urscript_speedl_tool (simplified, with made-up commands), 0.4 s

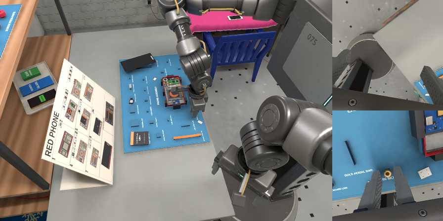R 119 804 588, 0 100 0, -16 1 99, 20. L 178 592 206, 0 100 0, -76 0 65, 110. Base. Camera 836, 0 80 60, 100 0 0

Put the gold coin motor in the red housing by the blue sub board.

right: speedl(in_tool([-0.003, 0.002, 0.001, 0.00, 0.00, 0.02]), a=5)
right: rq_move(236)
left: speedl(in_tool([0.000, 0.000, 0.000, 0.00, 0.00, 0.00]), a=5)
left: rq_move(0)
set_base([0.000, 0.000, 0.000])
